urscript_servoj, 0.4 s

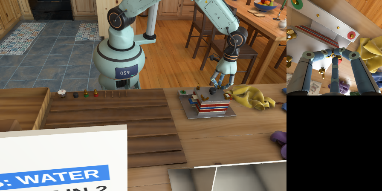R joints -36 42 80 -5 52 -34, 459 353 113, 0 1 -100, 28 96 1, 12, tips 0 -16 144, 11 1 145, -11 10 146. Torso joints 278. Base. Camera 1040 -330 681, -70 32 -63, 38 92 5
servoj([-0.6356, 0.7263, 1.3993, -0.0901, 0.9085, -0.5977])
rq_move(234)
set_thumb([0.000, -0.016, 0.144])
set_index([0.011, 0.001, 0.145])
set_middle([-0.011, 0.010, 0.146])
set_torso([0.278])
set_base([0.000, 0.000, 0.0000])

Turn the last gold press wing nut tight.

servoj([-0.6305, 0.7267, 1.3945, -0.0852, 0.9154, -0.2700])
rq_move(255)
set_thumb([0.000, -0.010, 0.141])
set_index([-0.006, -0.002, 0.136])
set_middle([0.003, -0.002, 0.137])
set_base([0.000, 0.000, 0.0001])
